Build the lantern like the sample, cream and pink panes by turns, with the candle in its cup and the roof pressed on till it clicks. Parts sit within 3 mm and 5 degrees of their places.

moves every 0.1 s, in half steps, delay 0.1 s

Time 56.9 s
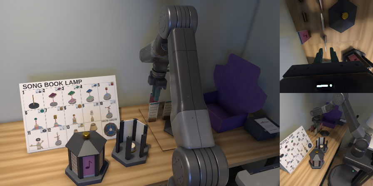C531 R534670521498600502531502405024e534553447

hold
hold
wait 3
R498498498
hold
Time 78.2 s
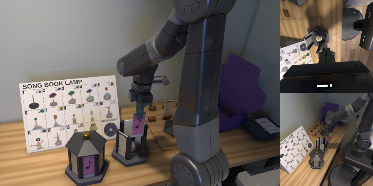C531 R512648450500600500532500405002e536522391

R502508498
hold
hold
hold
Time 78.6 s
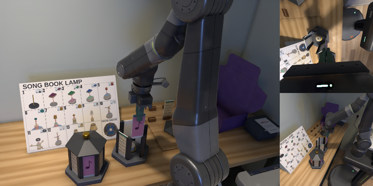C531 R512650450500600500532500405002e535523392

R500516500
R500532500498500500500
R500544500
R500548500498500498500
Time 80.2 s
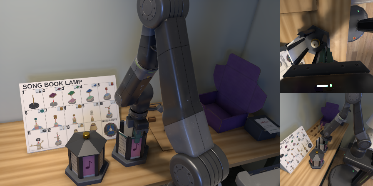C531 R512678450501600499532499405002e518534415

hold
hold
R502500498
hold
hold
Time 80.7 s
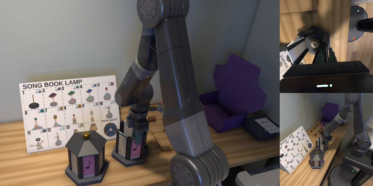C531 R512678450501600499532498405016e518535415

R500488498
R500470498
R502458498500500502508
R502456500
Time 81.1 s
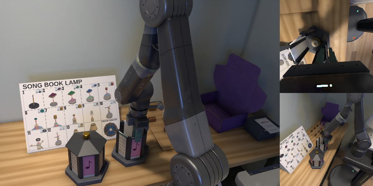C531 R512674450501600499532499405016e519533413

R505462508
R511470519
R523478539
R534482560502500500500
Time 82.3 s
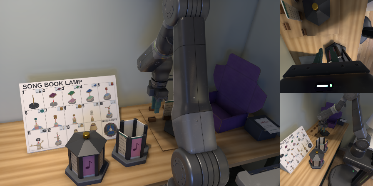C531 R533664489499600500532500405024e534536425

R550504589
R552504591502502500500
R552506591
R552508591502500502500
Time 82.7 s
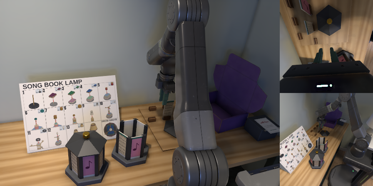C531 R544665508499600501531502405024e538543437

R548512585
R541516573504500500500
R528520552
R516522529
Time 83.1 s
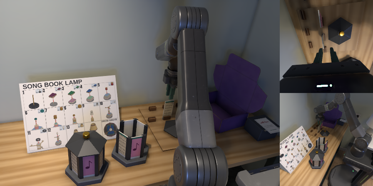C531 R553668526499600503531503405024e543553449

R507516514
R502508504
hold
hold
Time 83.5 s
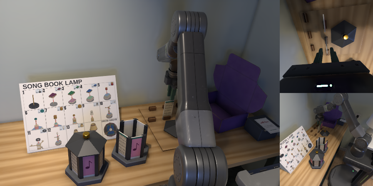C531 R555671529499600503531503405024e544557453

hold
hold
hold
R498496496
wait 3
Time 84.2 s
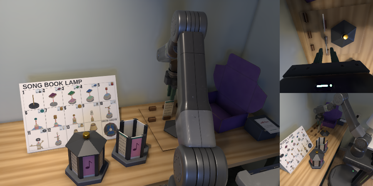C531 R555671528499600503531503405024e544557453

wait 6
R500512496500500500497
R500528498
R500538498
R500540500500500500497
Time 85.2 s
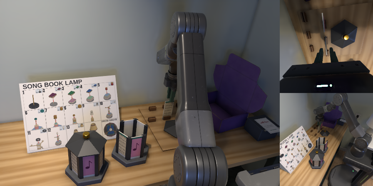C531 R555675528499600503531503405021e544558454

R500534498
R500526498502500500497
R500512498
hold
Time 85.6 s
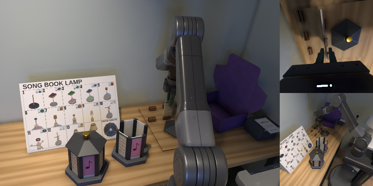C531 R555682528499600503531503405015e544562457

R500498498500500500500
R500498498500500500497
hold
R498498498500500500497
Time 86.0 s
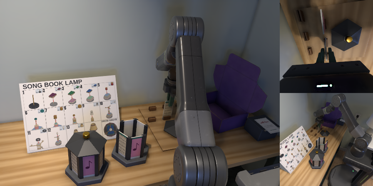C531 R555682529499600503531503405012e544563457

hold
R500498498500500500497
R500498498
R500498498500500500497
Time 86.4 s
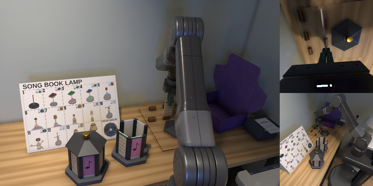C531 R555682529499600503531503405002e544563457

hold
R500498496
R500498496500500500507
hold
hold
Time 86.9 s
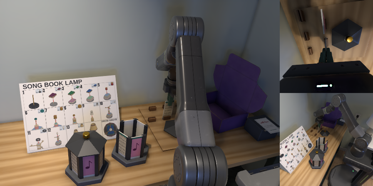C531 R555682529498600504531504405002e544563457

hold
R500498496498500498507
hold
R500498496500500500500
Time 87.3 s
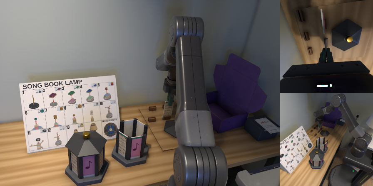C531 R555682529499600503531504405002e544563457

hold
hold
R500480498
R500460496
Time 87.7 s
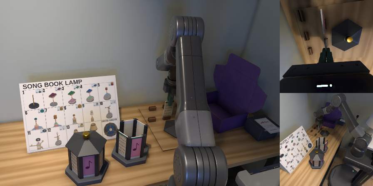C531 R555682529498600504531504405002e544562457

R500442494500498498500
R495438490500494500500
R491428481498484500500
R484420467498474498500
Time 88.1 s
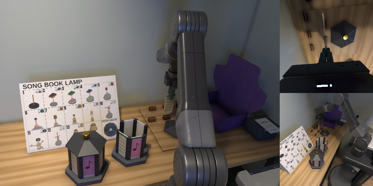C531 R555672528499600504533504406002e544557452

R477418453500468498500
R472426440500464498500
R467438428498464498500
R463450420498464498500
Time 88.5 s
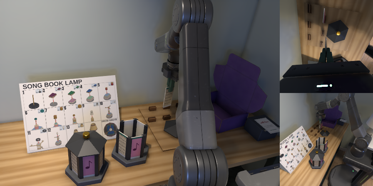C531 R549654517500600503556503417002e543545440

R458460415498464500500
R454468409498464500500
R454476405498464500500
R453480403498464498500
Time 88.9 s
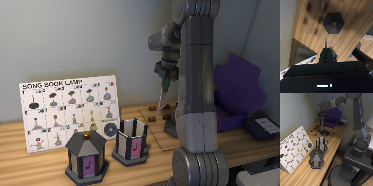C531 R540646499500600502576501435002e540534424

R453482403498464498500
R454482405498464500500
R454486405498464500500
R456490407498464500500
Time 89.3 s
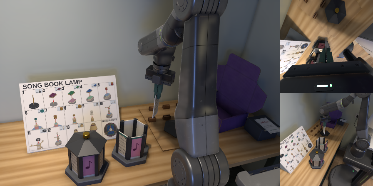C531 R530642479500600501591500458002e538527408

R460498416498468500500
R467506432498476500500
R479512457498484500500
R488514477498490500500
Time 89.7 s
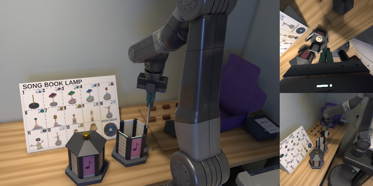C531 R522643462501600500598499478002e538523395

R495510490
hold
hold
hold
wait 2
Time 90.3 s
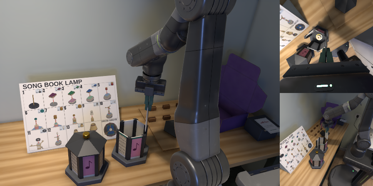C531 R521644461501600499598499481002e537523395

R502500500
hold
R502500500
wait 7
R500500498
R500504498
R500506500
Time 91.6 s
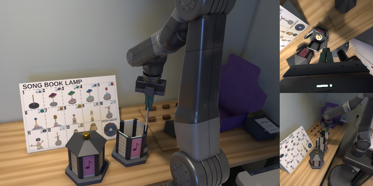C531 R521645461501600499598499481002e537523395

R498508500
R498508500
R500510498
R502510498
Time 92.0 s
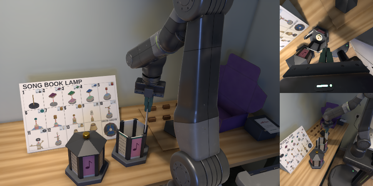C531 R521647461501600499598499481002e537524397

R502508498
R500508498
R500508498
R500508500
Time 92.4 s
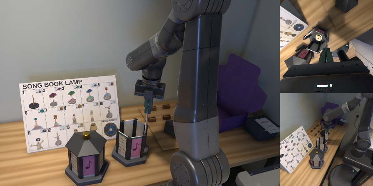C531 R521649461501600499598499481002e536524398

hold
hold
R500500498
hold
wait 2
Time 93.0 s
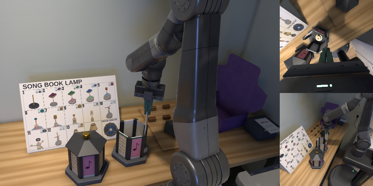C531 R521650461501600499598499481002e535524399

R502514498502500502500
R504530498
R502544498
R502550500
R500558500
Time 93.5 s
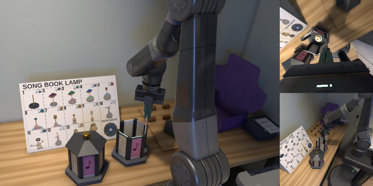C531 R521655461500600500598500481002e533526403

R502564498
R502564498
R500558498502500502500
R500546498
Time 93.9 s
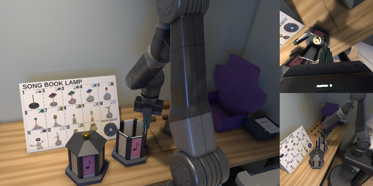C531 R521669461500600500598500481002e528531413

R502532498
R502522498
R500516498
R500508498
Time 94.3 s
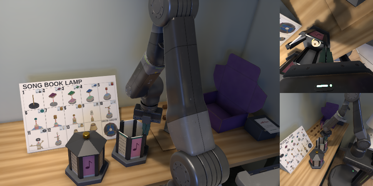C531 R521677461499600501598501481002e524535420

hold
hold
R502500500500500500514
hold
hold
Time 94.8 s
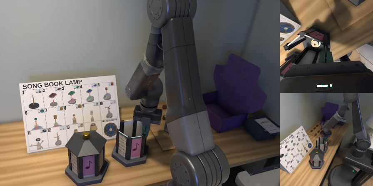C531 R521678461499600501598501481002e524536421

hold
R500498498
hold
R500488498
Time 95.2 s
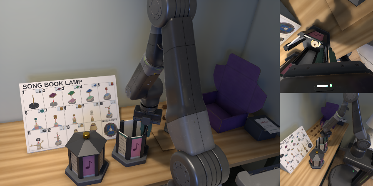C531 R521678461499600500598501481016e524536421

R502470498
R502456498500500500508
R502456498
R507464508500504500500
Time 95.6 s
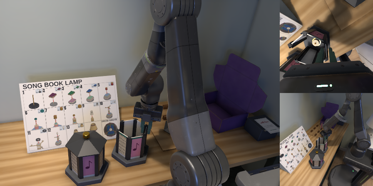C531 R521673461500600500598501481016e526533416

R515474521500510500500
R529482540500518500500
R544486559500526500500
R557490574500532500500
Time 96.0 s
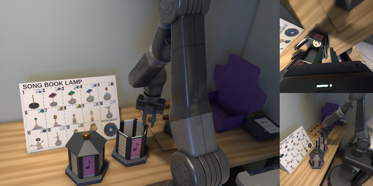C531 R524667465499600501597501474024e530531414

R564496584502534500500
R564498586502536500500
R562500584502536500500
R553500573502530500500
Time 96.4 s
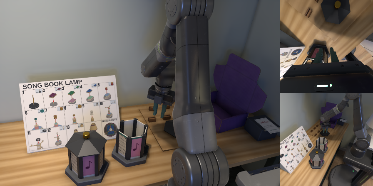C531 R537666483499600501587501451024e536535424

R540500555502522500500
R531498542502516500500
R526498536500514500500
R533498544500518500500
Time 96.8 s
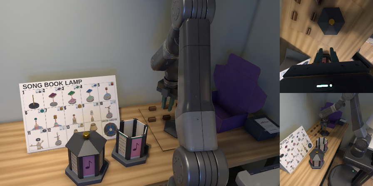C531 R547666496499600502577502436024e541539432

R544500559502524500500
R555498574502530500500
R560498584500534500500
R564500588500536500500
